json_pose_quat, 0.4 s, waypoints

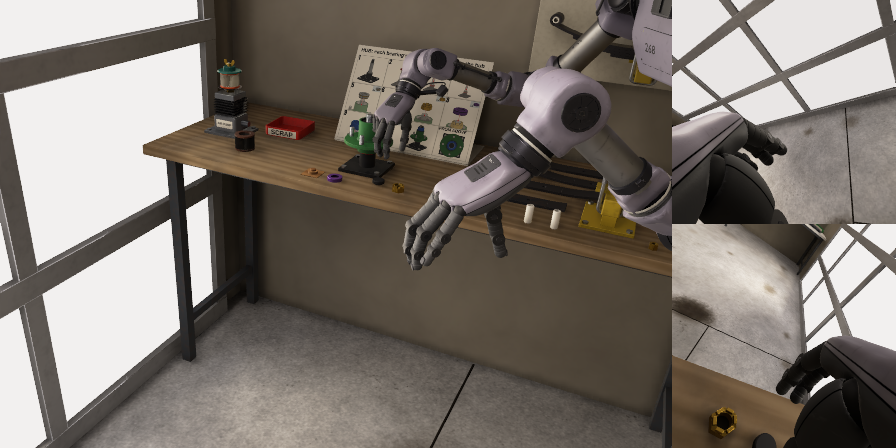R 503 -385 100, 0 0 -100, 75 66 0, 60, tips 15 10 124, 24 85 126, 5 86 125, -11 40 66, -27 38 59. L 593 425 255, 0 0 -100, -100 0 0, 96, tips 15 12 123, 26 -105 124, 5 -106 125, -16 -106 122, -40 -102 103. Base. Camera 846 1126 644, -12 -89 -44, -99 11 4
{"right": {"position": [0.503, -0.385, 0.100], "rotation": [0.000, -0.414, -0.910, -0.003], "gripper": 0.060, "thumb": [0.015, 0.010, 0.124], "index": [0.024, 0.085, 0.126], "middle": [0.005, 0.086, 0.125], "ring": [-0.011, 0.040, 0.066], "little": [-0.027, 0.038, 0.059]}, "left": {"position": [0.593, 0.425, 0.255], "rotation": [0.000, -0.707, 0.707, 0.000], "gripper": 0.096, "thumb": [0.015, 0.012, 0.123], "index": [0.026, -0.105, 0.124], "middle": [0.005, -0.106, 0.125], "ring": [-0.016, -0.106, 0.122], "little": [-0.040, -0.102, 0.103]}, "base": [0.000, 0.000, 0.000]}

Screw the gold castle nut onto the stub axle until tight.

{"right": {"position": [0.490, -0.353, 0.041], "rotation": [0.001, -0.387, -0.922, 0.001], "gripper": 0.045, "thumb": [0.016, 0.021, 0.123], "index": [0.023, 0.075, 0.125], "middle": [0.005, 0.077, 0.124], "ring": [-0.012, 0.040, 0.065]}, "left": {"position": [0.592, 0.425, 0.255]}}
